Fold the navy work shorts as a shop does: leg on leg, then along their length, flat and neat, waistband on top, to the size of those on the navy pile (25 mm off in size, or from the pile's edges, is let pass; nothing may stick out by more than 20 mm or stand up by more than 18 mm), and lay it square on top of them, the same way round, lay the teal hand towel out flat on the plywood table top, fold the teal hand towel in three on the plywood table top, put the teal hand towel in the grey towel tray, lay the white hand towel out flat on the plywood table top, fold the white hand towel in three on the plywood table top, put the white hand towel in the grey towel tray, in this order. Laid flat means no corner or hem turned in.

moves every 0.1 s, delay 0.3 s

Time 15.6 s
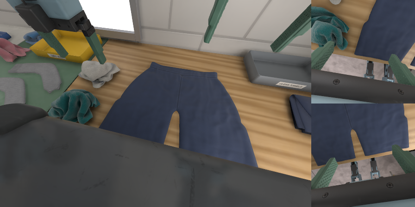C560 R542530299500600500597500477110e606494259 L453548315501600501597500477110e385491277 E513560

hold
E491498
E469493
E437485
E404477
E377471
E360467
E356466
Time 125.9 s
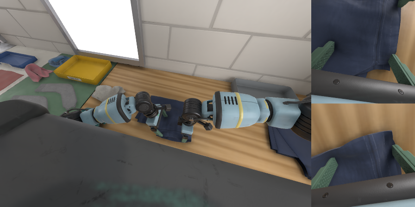C555 R542642302509600499474501403110e605557278 L514640310546588489474501404110e416601295 E515555

R503468502 L484470509499494505500
R504473501500500502491 L483473510498490507485
R506475501 L480475510497487508500
R508476501501500502491 L478476511497486508490
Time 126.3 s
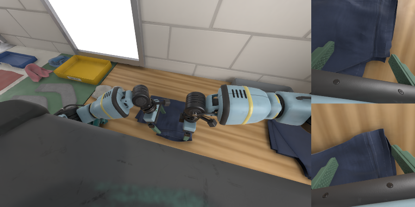C555 R543631302508600497474500403101e607551277 L510630312542590488475499403107e414597298 E515555

R509478500500500502500 L477478512497485508500
R511479500500500502490 L475478513497485508491
R513481500500500502500 L473481513497486508500
R515484500501500502491 L472483513498486507491
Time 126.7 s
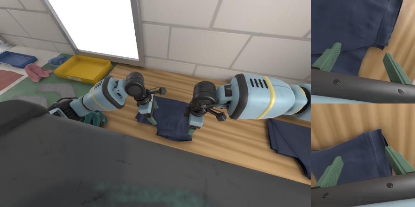C555 R545620302506600498474500403083e611545274 L502619316534594492493494400082e412591302 E515555

R517486499501500502500e516490485 L469485514497486508500e482478506
R517489499500500502496e515491485 L469487514497486508496e480474506
R514493499500500502500 L475491512498489506500e483477504
R510497499 L482495509499493504500e486482502
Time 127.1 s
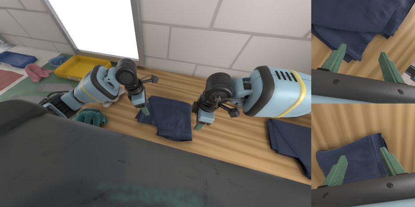C555 R550612302503600498474499403066e618541269 L492611321526596494513490401066e408586305 E515555

R506499500 L490498505499496502500e492489501
hold
hold
hold
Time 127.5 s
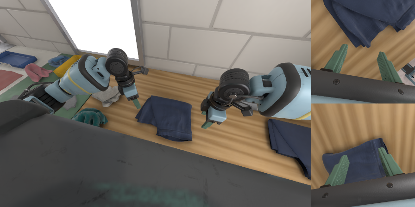C555 R557608301500600499474499403060e623538264 L480606326517598495532489406060e400576306 E515555

hold
R498501500500500500504 L503500503501504501503
R497501501500499500511 L505501506501508502510
R496502501500498500500 L508502510502512502500
R495503502500498500506 L509503513502514502507
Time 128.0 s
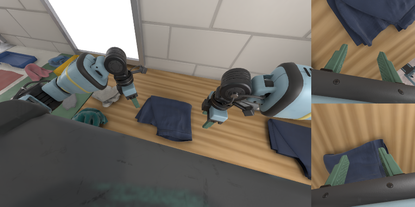C555 R557608302500600499474499403060e623538263 L479606327517598495534489407060e400574306 E515555

R495505502500498500500 L509505513502515502500
R495507502500498500507 L508507512502515503507
R495508501500498500500 L508508512503516503500
R495509501501498500507 L508510512503516502507
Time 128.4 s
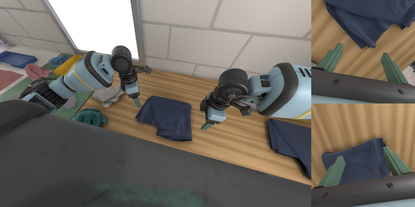C555 R556609302500600499476499403077e622539265 L482606331513599494519492402077e405574309 E515555

R495510502501498500500 L507511511502515502500
R495511502500498500507 L506512510502515502506
R496513502500498500500 L506513510503515502500
R496514502500498500507 L506514509503515503507
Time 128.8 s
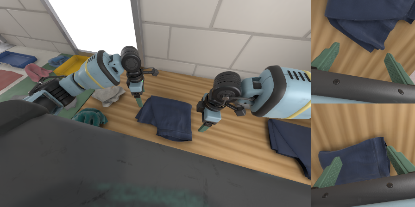C555 R554612303500600500479500402091e620540267 L485610336508600495496496400091e411574312 E515555

R496514502500498500500 L505515509502516503500
R496515502500498500505 L504516508502515502506
R496516502 L504517508502514502500
R495517502501499500500 L504518507502512502500
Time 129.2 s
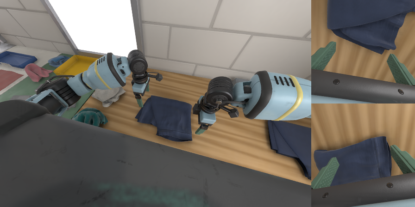C555 R552617304500600500482500402105e618544269 L488616340504600497473498404104e415574314 E515555

R496523503 L504523507502507501500
R497527503500499500500 L503527505
R497525502e494511504 L502525503
R499517502 L501518502500500500500
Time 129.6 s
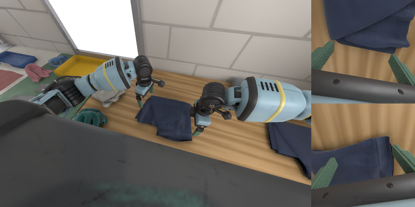C555 R550624304500600500484500401110e616548270 L489623344500600500454500411110e419576314 E515555

R499508502 L501509501
R500503500
R500500500 L500500500
hold
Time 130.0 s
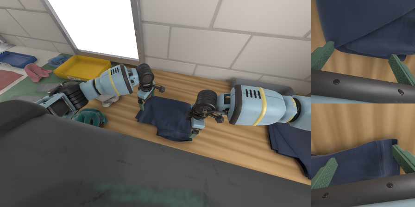C555 R549634305500600500485500401110e613552272 L490633345500600500452500412110e421579313 E515555

hold
R500502502 L500503499
R501505504 L500507499
R501507506 L500509499
R501506506 L500508499
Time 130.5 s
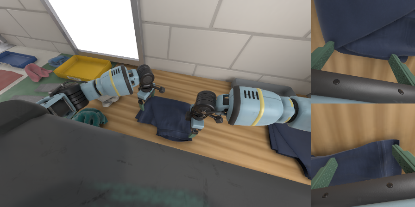C555 R549635306500600500485500401110e613553272 L490634345500600500452500412110e421579313 E515555

R500504503500501501500
L500501500500500499500
hold
hold
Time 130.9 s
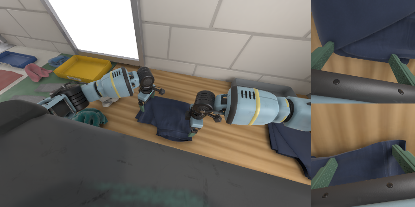C555 R549637308500600500485500401110e612554273 L490636345500600500452500412110e421581312 E515555

hold
R500501500 L500501500
L500502500
R500502500 L500503500
R500502500
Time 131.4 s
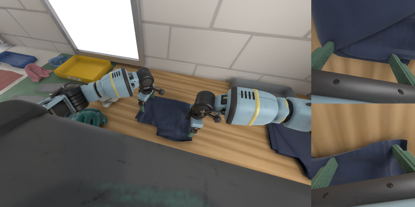C555 R549637308499600500484500401110e612555272 L490637345500600500452500412110e421581312 E515555

R500502500 L500502500
R500502500 L500502500
R500502500 L500503500
R500502500
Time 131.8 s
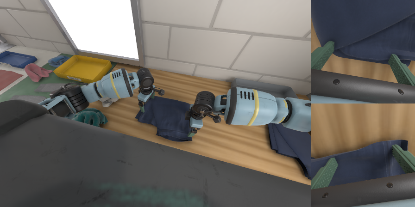C555 R549638308499600500484500401110e612555272 L490638345500600500452501412110e421581312 E515555

R500502500 L500502500
R500502500 L500502500
R499502499 L500503499
R497502497500501500500
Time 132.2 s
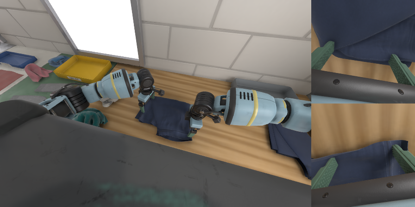C555 R549639308499600500484500401110e612556272 L490639345500600500452501412110e421582312 E515555

R495502496500502500500
R495502496500502500500
R496502496500502500500 L500501500
R496501496500502500500 L500502500
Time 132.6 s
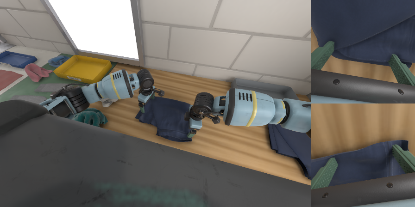C555 R548640307499600500484500401110e612556272 L490639345500600500452501412110e421582312 E515555

R495501496500502500500
R495501496500502500500
R496501496500502500500 L500501500
R496501496500502500500
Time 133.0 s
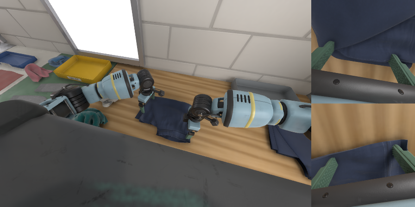C555 R546640306500600500481500402110e611557273 L490640345501600501452501412110e421582311 E515555

R495501497500503500500 L500502500
R495501497
R496501497500502500500
R496501496500502500500
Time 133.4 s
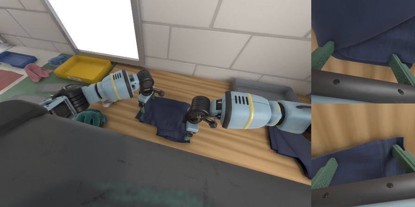C555 R545641304500600500478500403110e611558273 L491640345501600501452501412110e421582311 E515555

R495501496500502500500
R495501497500502500500 L499502500
R495501497500502500500
R495501496500502500500
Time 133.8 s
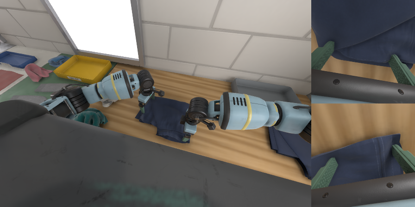C555 R543641303500600500475500403110e610558274 L491640345501600501452501412110e421582311 E515555

R495502496500502500500
R496501497500502500500
R497501498
hold
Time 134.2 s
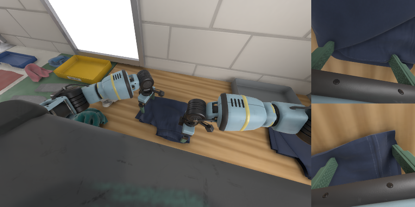C555 R541641301500600501471501404110e609559274 L490640345501600501452501412110e421582311 E515555

hold
hold
hold
R501491500 L499491500499500501500
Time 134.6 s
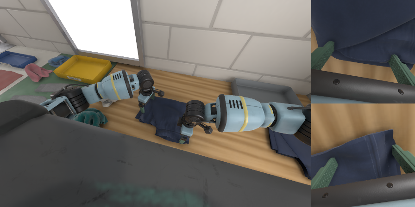C555 R539641300500600501470501405110e608560275 L490640345501600501452501412110e421582311 E515555

R501481500499500500497 L499481500498499501497
R501473500499499500500 L498473501499497501500
R503472499499497500489 L496472501499495501490
R505474498500493500500 L494474500499491501489
R507478497500490500490 L492478499499486501488
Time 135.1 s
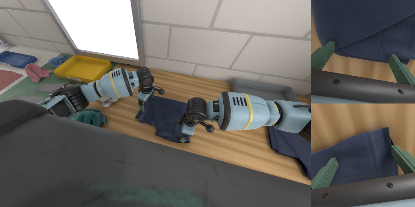C555 R540636300500600500470500405107e609558274 L490635345500600500453500412107e420581312 E515555

R509482496499489500500 L491481498500484500500
R512483496499489500489 L489483498500483500490
R515485495499489500500 L486485497500483500500
R517487494500489500490 L484488495500484500489
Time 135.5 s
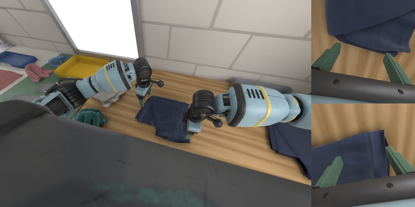C555 R542626299500600500481500402086e612551273 L487624345499600499467498405086e419577313 E515555

R519490493500489500500e516489486 L481490494500484500500
R520493492499490500495e516490485 L481493494500485500495
R518496494499492500500 L483496495500487500500
R513498496500495500500 L488499496500491500500
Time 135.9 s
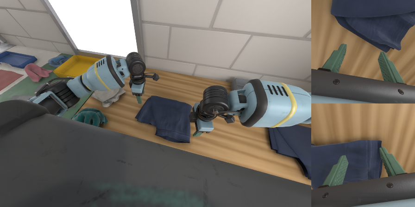C555 R549619297500600500497500400065e618547269 L481618343500600499492499400065e413576312 E515555

R507500498500497500500
R502500499 L498500500
L500500500499500500500
hold
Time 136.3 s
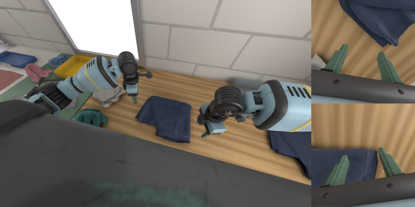C555 R555618295500600499507499400060e623544263 L475617341500600499508499400060e407576310 E515555

hold
R499500500500501499500 L503501491500501498500
R497501499500503499500 L507501481500503496500
R495501498501504499500 L511501472500504494500
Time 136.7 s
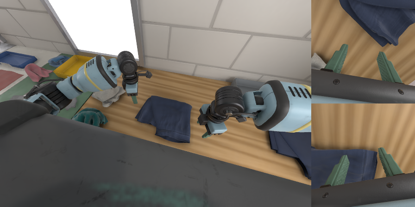C555 R556618294500600499508499400060e624544263 L475616341500600499509499400060e406576309 E515555

R494501498501505499500 L514500467501505493500
R494502498501505498500 L516500465501505492500
R493503498502505498500 L516500467500506492500
R492503498502505498500 L517501469500506492500
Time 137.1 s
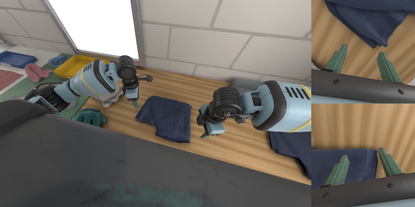C555 R554618294501600500504500400060e623544264 L478617332507600499504498400060e404578307 E515555

R492504498501505499500 L517502471500505492500e498506495
R492504497501506499500 L518501473500505492500
R491505497501506498500 L518501476500506492500
R491505497501505498500 L520502478500506491500
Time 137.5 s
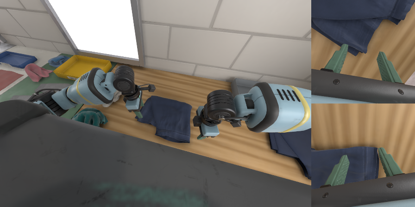C555 R551619293504600502496502400060e620545267 L485617318518598499496500400060e402581304 E515555

R490506497501505498500 L520504479500506491500
R489508497502506498500 L521509481501506492500
R487512496502507498497 L523516482502507491497
R487515496502507499500 L523522484502507491500
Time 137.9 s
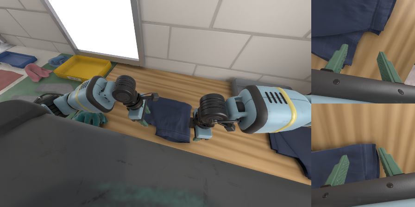C555 R548621292506600503489504401060e617546270 L492618309529596498489501401060e403585302 E515555

R488518497502507499500 L521526486502507491500
R492521499502505498500 L518527490502505493500
R496524499501504499500e491513504 L514527493501504495500
R499522500 L509522497500502497500
